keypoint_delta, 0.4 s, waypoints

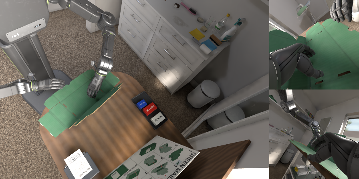R -262 861 473, 77 57 29, 60 -80 -4, 25, tips 13 21 105, 18 59 105, 4 58 105, -11 59 102, -23 60 92. L -70 850 441, 1 100 -1, 48 0 88, 60, tips 13 -3 104, 18 -75 106, 3 -76 105, -10 -76 102, -24 -78 91. Base. Camera 888, 19 86 48, 98 -22 0

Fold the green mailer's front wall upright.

R504516496502497501497504501t500500500i500500501m500500500r500500500l499500501 L496523500504501501498500494t500501500i500499500m500500500r500500500l500500500 B500500500
